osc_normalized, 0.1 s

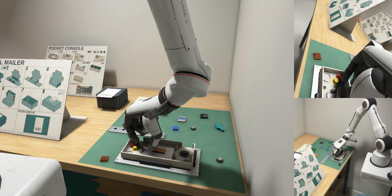R 486 -154 827, 7 8 -99, 51 86 11, 2, tips 24 49 155, 25 84 157, 9 61 103, -14 57 92, -31 56 83. Base. Camera -42 -303 1199, 91 21 -36, 21 -98 -4

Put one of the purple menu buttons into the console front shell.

[0.022, -0.015, 0.030, -0.013, 0.004, -0.056, 0.97, 0.000, 0.000, 0.000, 0.000, 0.000, 0.000, 0.000, 0.000, 0.000, 0.000, 0.000, 0.000, 0.005, -0.007, 0.004, 0.000, 0.000, 0.000]
